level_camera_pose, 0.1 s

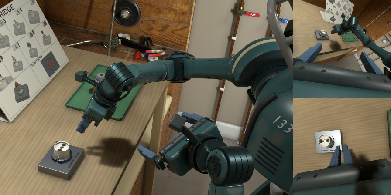R -112 770 942, -46 88 8, 16 -1 99, 9. L 91 567 687, -44 39 81, 74 -35 57, 110. Base. Camera 870, 5 57 82, 100 -9 0
R472693486454588508516499599009 L523642422456539581574465557110 B500500500

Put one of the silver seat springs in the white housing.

R468693476453588507514499599008
